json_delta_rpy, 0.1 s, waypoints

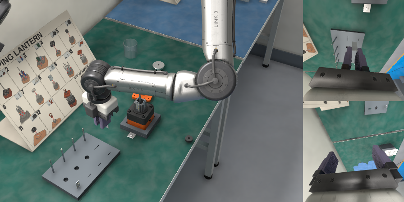R 576 -150 359, 0 0 -100, 0 100 0, 94. L 340 51 141, 1 0 -100, 16 99 0, 13. Base. Camera 1008 584 1046, -63 -34 -70, -47 88 -1

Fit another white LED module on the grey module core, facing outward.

{"right": {"position": {"x": -0.2, "y": -0.3, "z": -0.3}}, "left": {"position": {"x": -33.3, "y": -7.6, "z": 9.0}, "rotation": {"roll": 0.4, "pitch": 0.3, "yaw": -26.5}, "grip": 0.00}, "base": {"forward": -0.6, "left": 0.0, "turn_left": 0.0}}
